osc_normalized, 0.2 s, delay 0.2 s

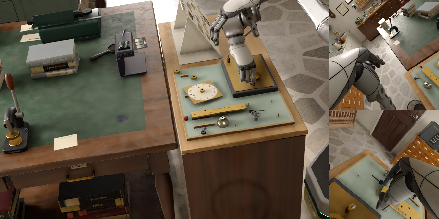R 554 16 102, -1 1 -100, -15 99 1, 9, tips 17 32 122, 18 67 123, 7 47 79, -11 44 71. L 633 238 435, 0 0 -100, -100 0 0, 104, tips 9 10 133, 25 -112 135, 6 -113 135, -11 -113 131. Base. Camera 861 1533 1172, 1 -80 -60, -99 8 -13

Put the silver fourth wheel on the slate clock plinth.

[0.017, 0.144, -0.036, -0.005, 0.007, 0.063, 0.82, 0.000, 0.000, 0.000, 0.000, 0.000, 0.000, 0.000, 0.000, 0.000, 0.000, 0.000, 0.000, 0.000, 0.002, 0.000, 0.000, 0.000, 0.000, -1.00, 0.000, 0.000, 0.000, 0.000, 0.000, 0.000, 0.000, 0.000, 0.000, 0.000, 0.000, 0.000, 0.000, 0.000, 0.000]
